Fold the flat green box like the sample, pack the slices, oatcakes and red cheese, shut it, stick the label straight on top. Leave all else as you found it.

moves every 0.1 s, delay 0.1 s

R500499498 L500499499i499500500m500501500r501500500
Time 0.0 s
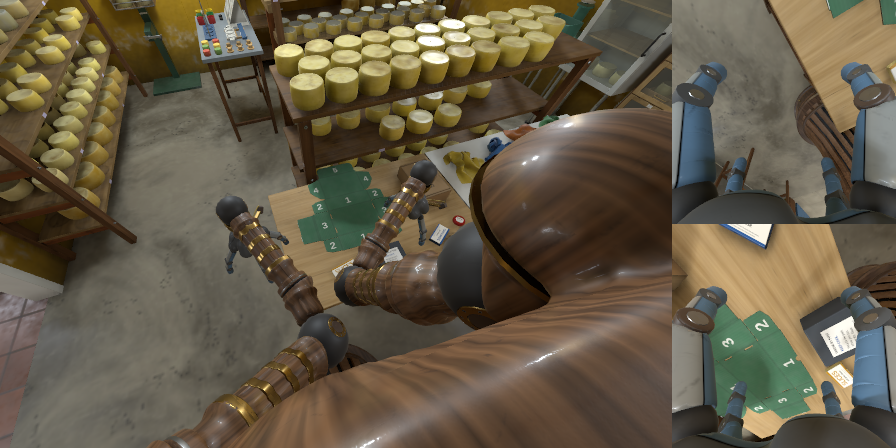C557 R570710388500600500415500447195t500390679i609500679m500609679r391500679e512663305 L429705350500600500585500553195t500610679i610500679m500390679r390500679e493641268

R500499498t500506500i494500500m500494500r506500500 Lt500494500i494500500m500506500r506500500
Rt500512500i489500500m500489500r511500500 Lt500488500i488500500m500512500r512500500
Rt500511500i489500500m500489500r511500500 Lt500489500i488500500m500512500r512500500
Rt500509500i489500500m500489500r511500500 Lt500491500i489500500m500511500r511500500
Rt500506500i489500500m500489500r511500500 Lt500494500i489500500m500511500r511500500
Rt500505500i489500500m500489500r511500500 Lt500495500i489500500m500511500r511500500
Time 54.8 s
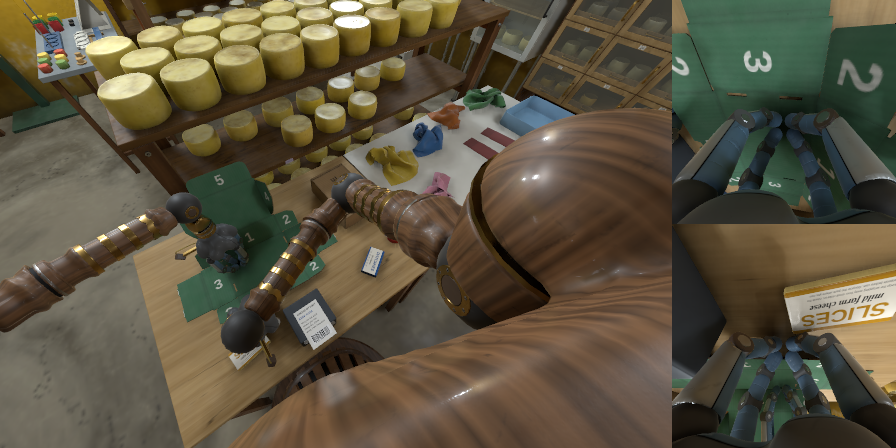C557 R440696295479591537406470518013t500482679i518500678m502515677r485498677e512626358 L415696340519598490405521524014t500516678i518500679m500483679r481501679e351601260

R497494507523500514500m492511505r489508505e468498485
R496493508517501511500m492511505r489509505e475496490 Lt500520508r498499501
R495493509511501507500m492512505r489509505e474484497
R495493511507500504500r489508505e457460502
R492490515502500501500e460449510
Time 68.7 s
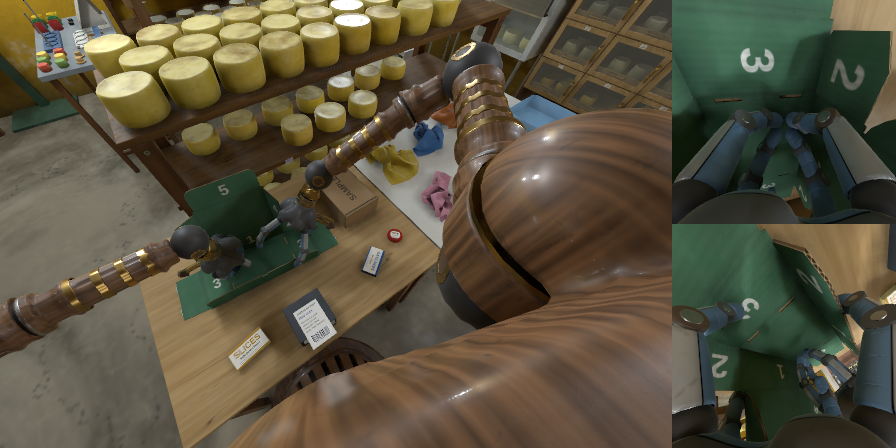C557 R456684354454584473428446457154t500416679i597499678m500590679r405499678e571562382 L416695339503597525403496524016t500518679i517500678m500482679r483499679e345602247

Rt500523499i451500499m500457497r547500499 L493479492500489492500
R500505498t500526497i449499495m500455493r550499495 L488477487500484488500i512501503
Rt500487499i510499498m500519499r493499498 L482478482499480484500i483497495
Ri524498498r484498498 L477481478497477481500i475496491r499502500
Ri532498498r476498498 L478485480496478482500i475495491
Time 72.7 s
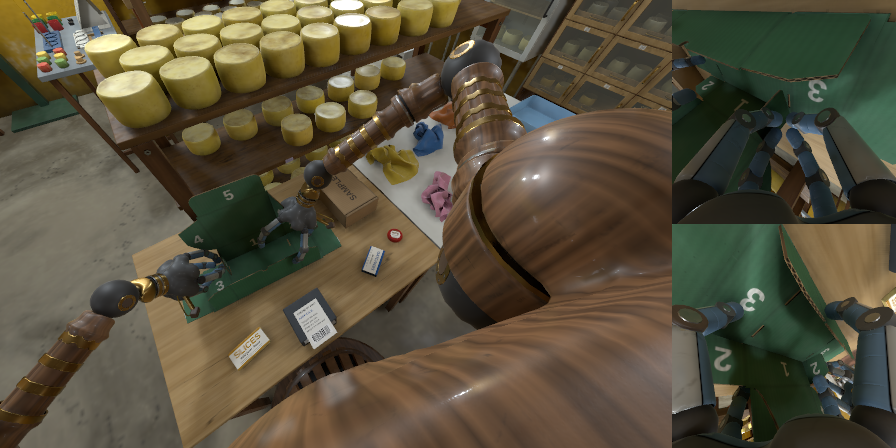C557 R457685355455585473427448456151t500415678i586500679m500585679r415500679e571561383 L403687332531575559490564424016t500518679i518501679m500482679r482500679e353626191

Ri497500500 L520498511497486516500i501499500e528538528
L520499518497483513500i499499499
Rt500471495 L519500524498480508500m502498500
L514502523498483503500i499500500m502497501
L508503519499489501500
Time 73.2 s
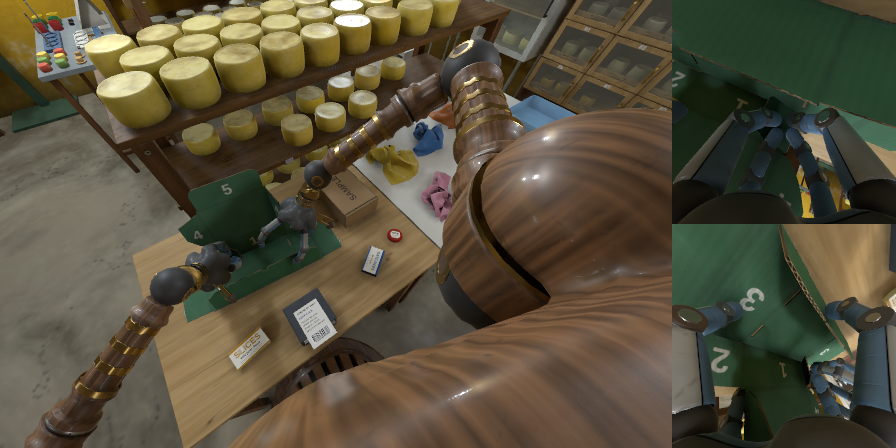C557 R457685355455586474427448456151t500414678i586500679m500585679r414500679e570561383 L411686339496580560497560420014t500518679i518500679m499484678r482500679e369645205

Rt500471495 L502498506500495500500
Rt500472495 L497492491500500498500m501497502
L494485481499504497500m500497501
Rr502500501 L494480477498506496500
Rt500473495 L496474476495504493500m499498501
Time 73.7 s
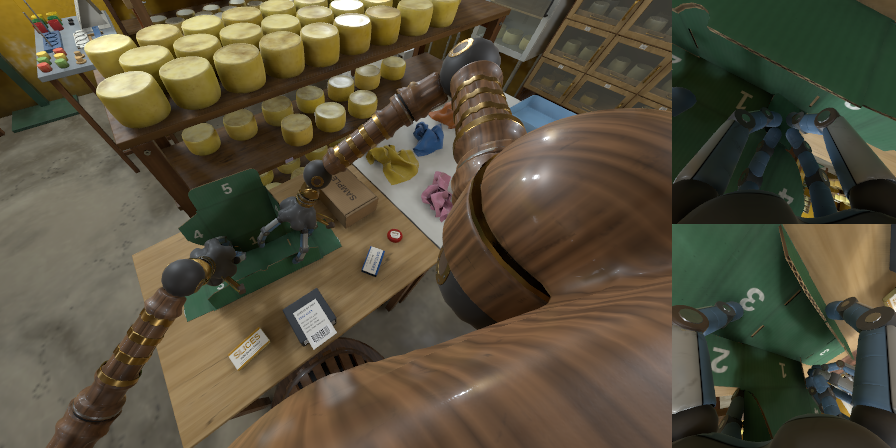C557 R457685355456586474426449456152t500414679i586500679m500585679r413500678e570560383 L412683339494581559505559419017t500518679i518500679m501482679r482500679e372648207

L499470476493501491500m499500500
Rt500474495i496500500 L499475473493500490500m499501500
Rr503501500 L496484468492498489500m500502499
Rt500474496 L494494460491496488500
Rt500475496 L494502453491495486500
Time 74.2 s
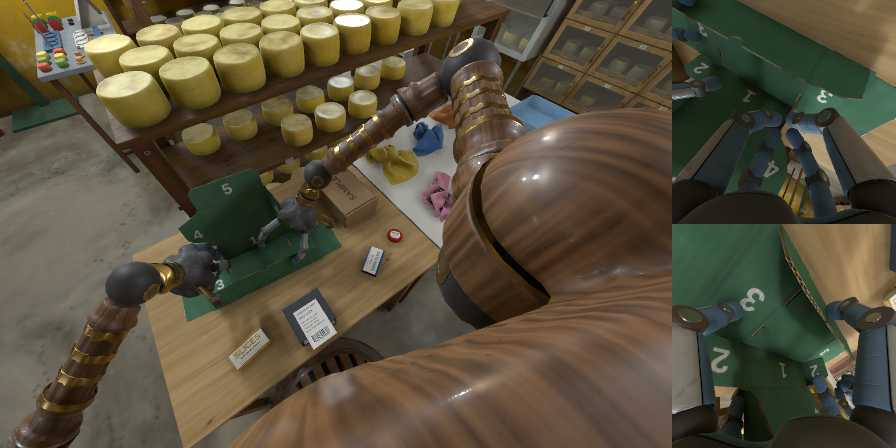C557 R457685355455586474426448456151t500415678i586500679m500585679r413500679e570560383 L410670324508586550512549413017t500518679i518500679m500481679r482500679e366642198

L495511450491495486500
L497517451492496487500
Rt500476496 L499522459493495490500
L501524468495495494500e506488465
L504526478496495498500e491479476
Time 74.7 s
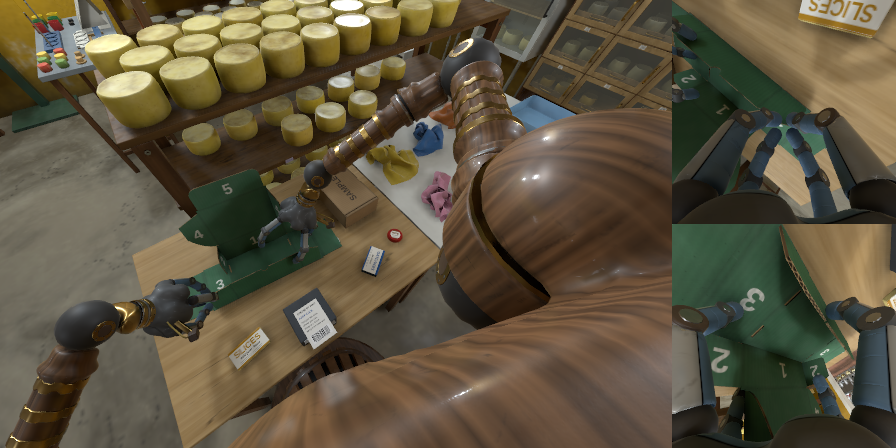C557 R457685355456586474426449456151t500415679i586500678m500585679r414500679e570560383 L408677299524589540531532410017t500518679i518500679m500482679r482500679e373640172

Rt500477496i496500501 L504527487497494502500e483477488
L504522494499495504500e485483497
L503514497500497503500e490490500
Rt500477497i495499501 L502506499500498502500e495496501
Le499500501
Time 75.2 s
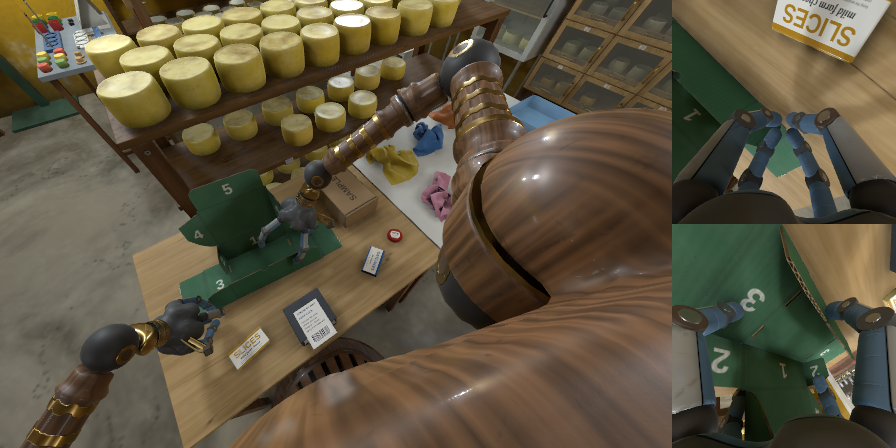C557 R457685355456586474426449456151t500415678i586501679m500585679r414500679e570560383 L409689292519590539538530413017t500518679i518500679m500482679r482500679e367630165

hold
Rt500478497
hold
Ri495498500
Rr502499500 L501500500
L501501501
Ri496498500
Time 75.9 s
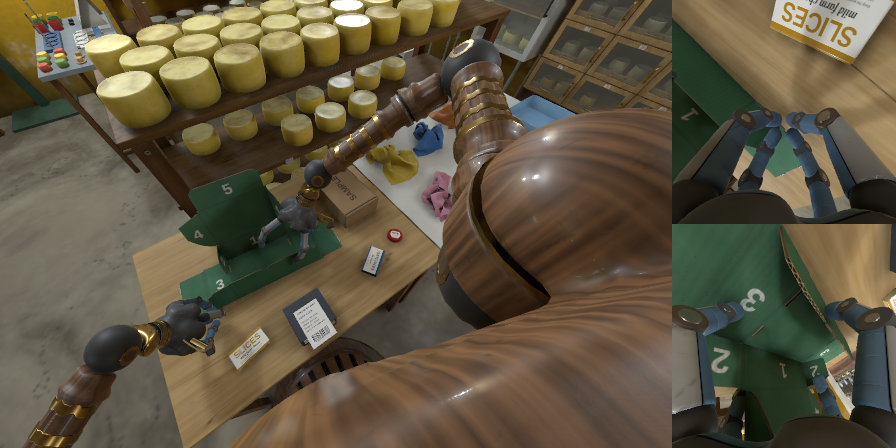C557 R457685355456586474426448456151t500415678i585500679m500585679r414500679e570560383 L409689292518590539539530413017t500518679i518500679m500482679r482500679e367630165

hold
Rt500479497
Rt500479498
Rt500475497i500498500m500504500r498500500 L501496500499502500500
Rt500474497i501498501r497500501 L500487501497506499500
Ri502498501r496500501 L500477503495511499500
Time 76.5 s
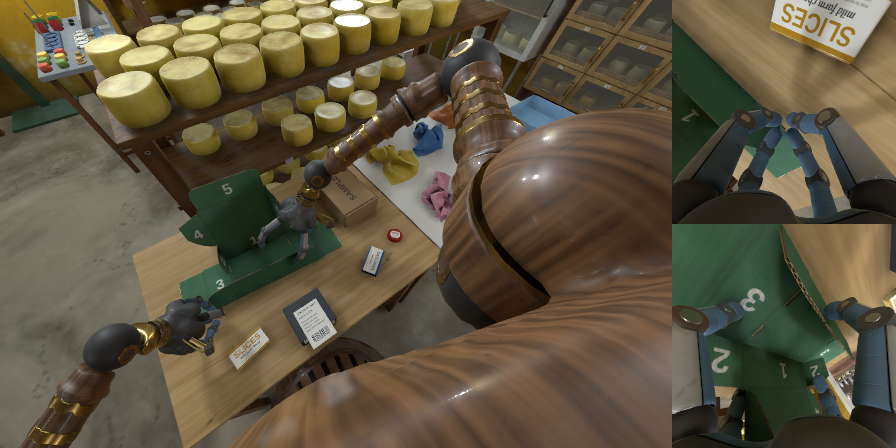C557 R457685356456586474426449456153t500415679i586500679m500587679r414500679e570560383 L409688292519591538537529412017t500518679i518500679m500482679r482500679e366630166

Rt500473496r498500500 L501470506494515501500
Rt500473495i499499500 L504468511495516503500
Rt500472495 L508472520497516505500
L511479529500517507500e482495557
Rt500471494 L513486537501517509500e498515561
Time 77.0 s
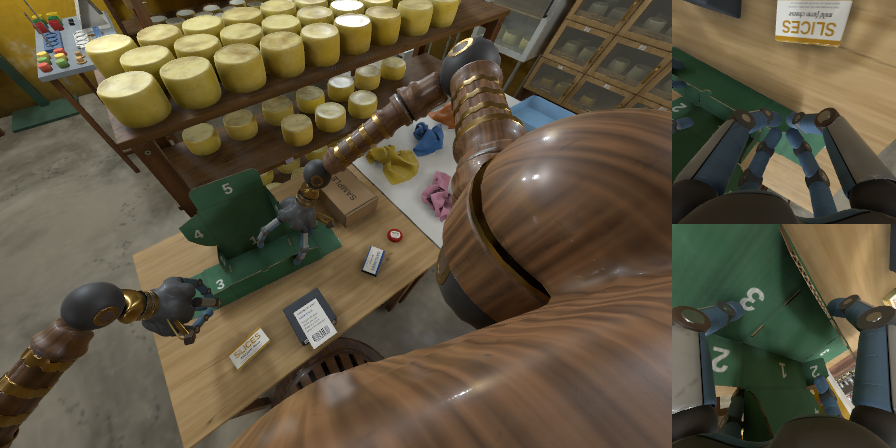C557 R457685355456586474426449456155t500414680i590499679m500589679r411500679e570560383 L411673299522594524508523403017t500518679i518500679m500482679r482500679e351621186

Rt500475496m500499500 L514490542501517510500e503516564
Rt500494500i494501501m500494501r505500501 L516496544501517509500e498500567
Rt500501500i488501501m500489501r511500501 L517502546501518509500e499495566
Rt500504500i484500501m500486501r514500501 L517507546501518509500e511505562
Rt500500501i488498501m500492500r509500500 L516513544500518508500e514503557
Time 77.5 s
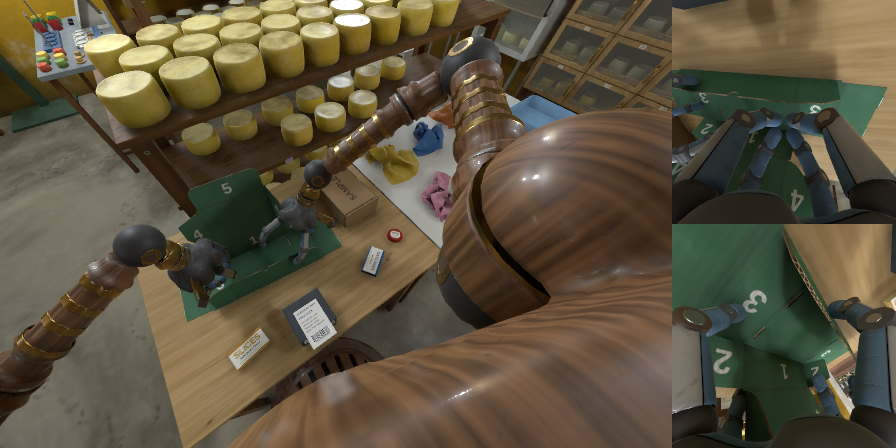C557 R458685355456586474426449456143t500419679i587502679m500582680r416500680e569559382 L418671322514597519471522407017t500518679i518500679m500482679r482500679e350623221

Rt500497501i493498501m500498500r505500500 L515520539499517506500e510495549
Rt500494500i498498500m500503500r500499500 L510525528500512504500
Rt500493500i500498500m500505500r498500500 L505529516501508503500
Rt500492500i501498500m500505500r497500500 L501533506e511516500
Rt500491500i501498500m500505499r497500499 L499534500e512521491
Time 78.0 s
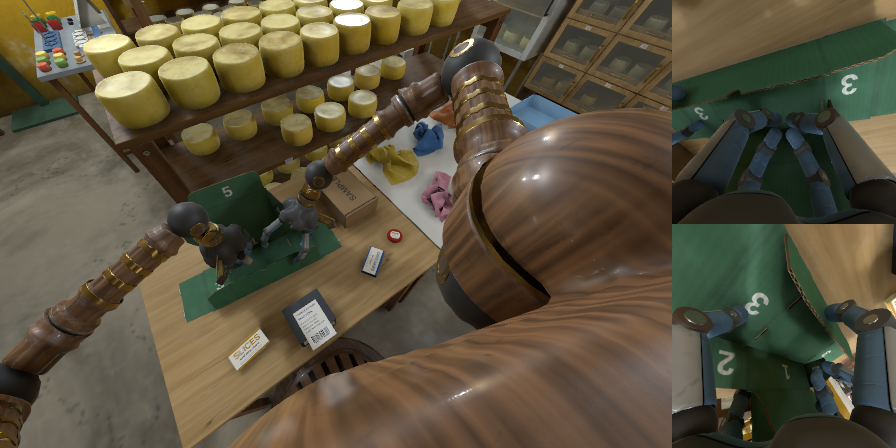C557 R458686355456586474426449457138t500422679i584502679m500580680r418500680e570560382 L424684337509599514448517417017t500518679i518500679m500482679r482500679e356623244

L499529497
Ri500498500r498500499 L499521499
Rm500502500 L500515499500500500500
R499505496r499500500 L500510499
R499500496t500492500r499500500 Lt500502502
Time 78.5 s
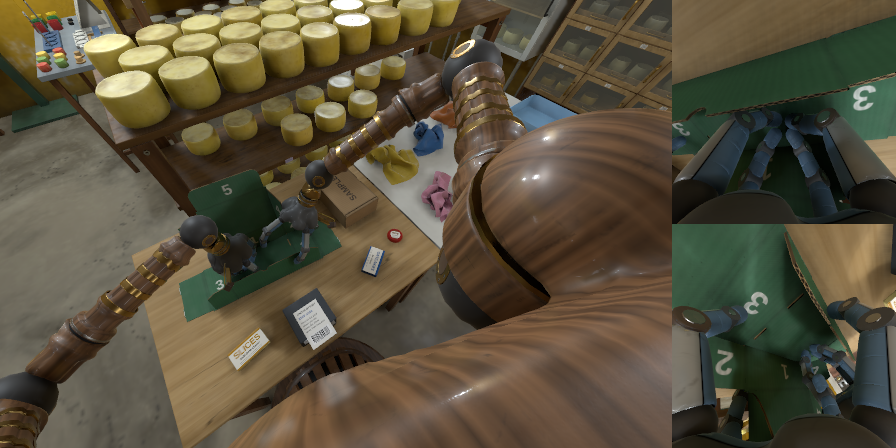C557 R458685355456586474426448456144t500421679i588501679m500584679r415500679e570561382 L424695337509599514448517416014t500516677i518500679m500482679r482500679e360630241

R500496495i498499500
R504496493498502503500t500494500 Lt500504503
R507497491499503502500i498500500e516506496
R508499489499503501500m500501500e516508496 Lt500506504r499500501
R507501490499503501500e512511496
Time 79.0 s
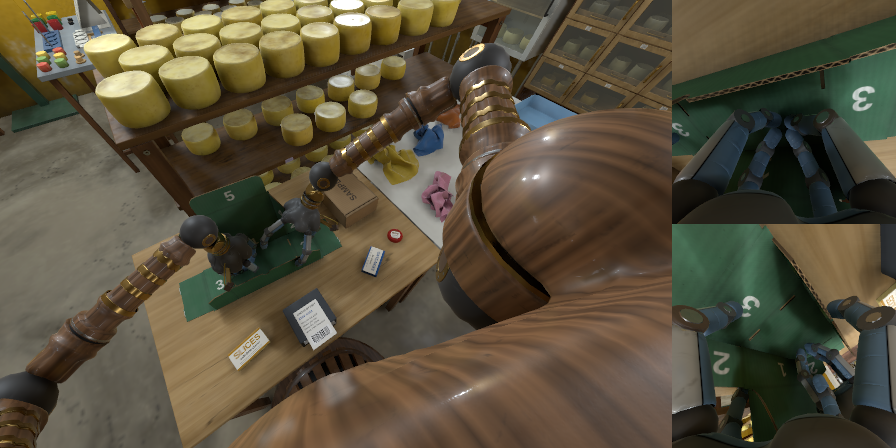C557 R460684352453584473427446459152t500413679i588500679m500585679r412501679e575562381 L424695337509599514448516416013t500515677i518499679m500482679r483500678e360630241

R504507494 Lt500507504i500502500
R501510497 Lt500508504
R500510497
Lt500509505
R499507497
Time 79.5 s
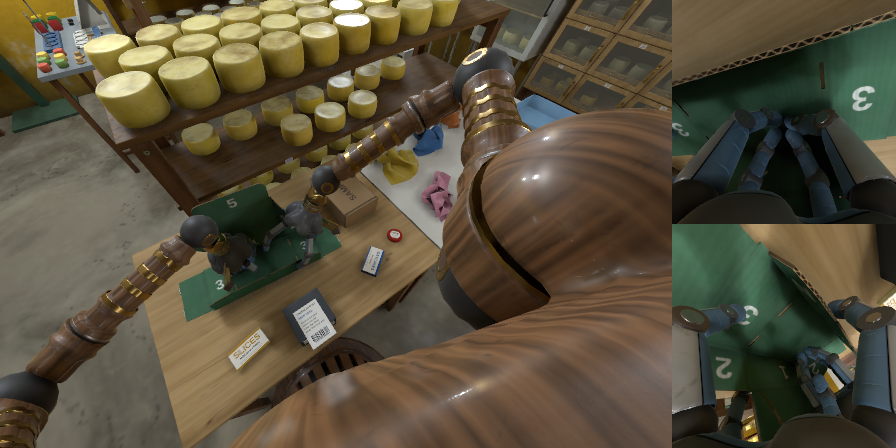C557 R461685351454585475425448459147t500419679i588500679m500585679r410501678e577563381 L424695338509599514448516416013t500515677i517500679m500482679r483500679e360630242

Lt500510506
R499506497498500503500 L502505499502499500500
L503497497504495500500t500511505i500499500
L504486494505492500500t500512505
R499506496 L502472492504492500500
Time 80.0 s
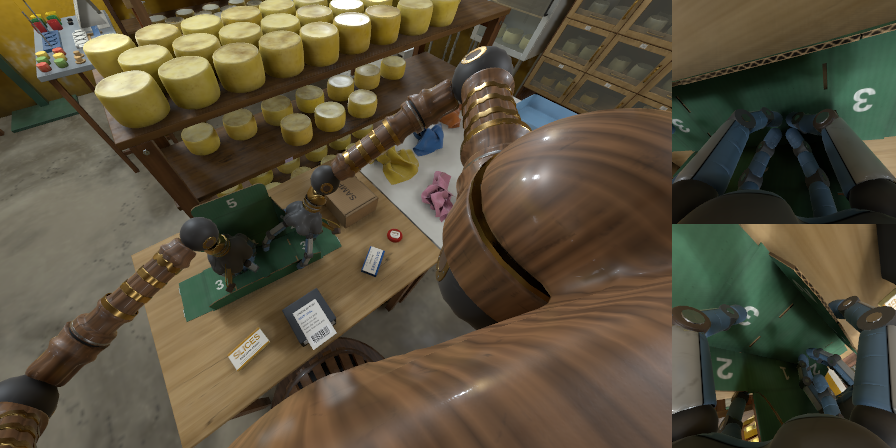C557 R461685351454586476425448460146t500420679i589500679m500585679r410501678e576563380 L424693337507598517452519414020t500521681i517501679m500482679r482500679e360631240

L498462490502492498500t500497498
L492462482501489495500t500493496e493497481
L488466472501486492500t500492496e493502465
L484471461502482490500e487496451
L482478454501479489500e477480442
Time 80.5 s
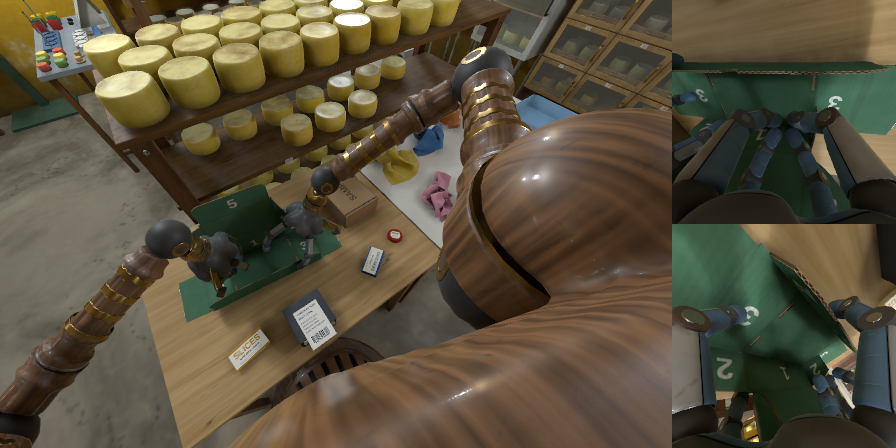C557 R461685351454586476425448460146t500420679i589500679m500585679r410501678e576563380 L421675327511596524473526407017t500519679i517500679m500482679r482500679e357631229

L483489450500480487500e473467435
L485499449499481485500e476461430
L487510450498483485500e482459430
L489519452497484485500e490460434
L493527460497486489500e504481445
